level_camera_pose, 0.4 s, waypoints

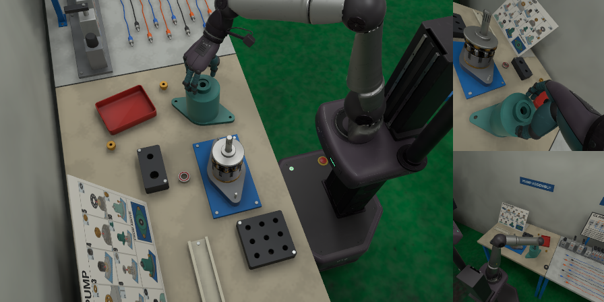R -25 1017 800, 0 100 0, -68 0 -73, 68, tips 15 5 125, 24 88 126, 7 88 125, -10 40 66, -21 39 59. Base. Camera 2022, 4 87 49, 100 -4 0
R494754450500600500432500427068t500500500i500500500m500500500r500500500l500500500 B500500500

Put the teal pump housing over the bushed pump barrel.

R494757450500600500432500427068
